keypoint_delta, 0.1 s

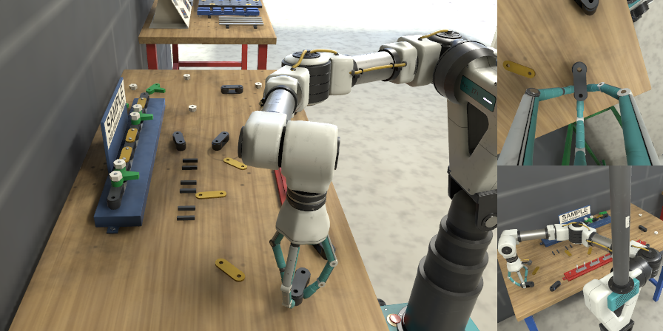R 97 621 572, 0 100 0, 59 0 -80, 22, tips 0 -16 198, 16 8 199, -16 9 199. Base. Camera 666, 1 53 85, 100 -3 0

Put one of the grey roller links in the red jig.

R508476563506500486494500513t500516494i475488490m524486490 B500500500
